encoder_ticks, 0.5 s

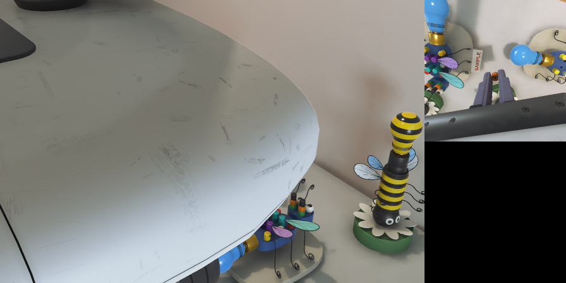R joints -100 97 86 106 -99 -91 -29, 576 350 939, 0 -2 -100, -39 92 -2, 12. Torso joints 619. Base. Camera 44 -348 1493, 53 68 -51, 79 -61 0
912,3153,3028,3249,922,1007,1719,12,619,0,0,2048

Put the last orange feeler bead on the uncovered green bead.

954,3142,3054,2913,953,991,2020,0,618,0,0,2048
